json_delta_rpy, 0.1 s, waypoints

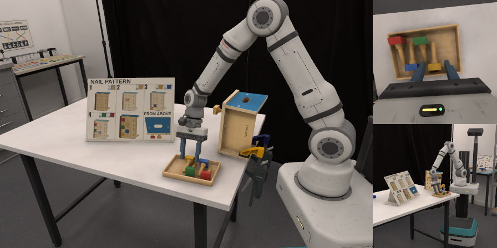R 478 -185 37, 14 31 -94, 91 -42 0, 49. Base. Camera 492 645 570, -1 -91 -43, -100 3 -4

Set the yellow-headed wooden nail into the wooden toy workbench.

{"arm": {"position": {"x": 0.1, "y": 0.0, "z": 0.2}, "rotation": {"roll": -0.3, "pitch": 0.1, "yaw": 0.5}, "grip": 0.20}, "base": {"forward": -0.7, "left": 0.0, "turn_left": 0.0}}
